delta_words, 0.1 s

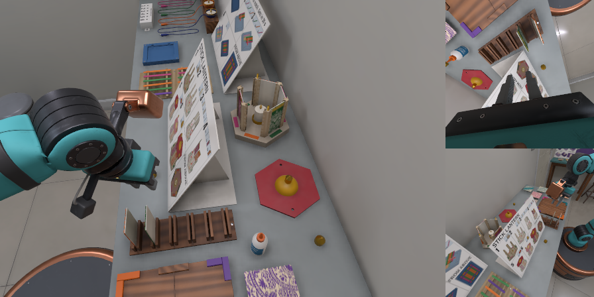R -170 472 278, 11 97 22, -98 7 17, 25. Base. Camera 700, -2 79 61, 100 2 0

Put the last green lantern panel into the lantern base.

R left 16 down 50 near 22 tipnear 5 ccw 13 tipleft 4 B500500500
